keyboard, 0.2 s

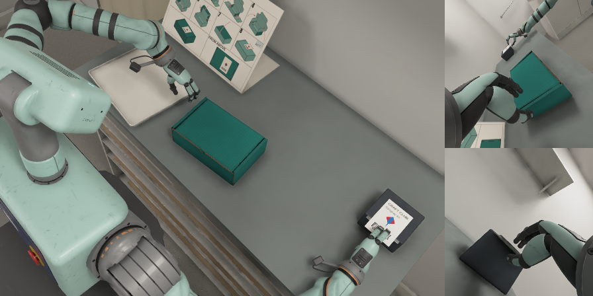R 441 1035 390, 65 47 60, 34 -88 32, 24, tips 13 21 104, 18 58 105, 3 58 105. L -75 974 787, 8 100 -4, -87 9 49, 40, tips 13 -13 104, 18 -65 105, 3 -66 105. Base. Camera 1110, 3 85 53, 100 -4 0

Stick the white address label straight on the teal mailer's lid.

R> s1 x3 thumb 0 2 0 index 0 -2 0 middle 0 -2 0 L> x1
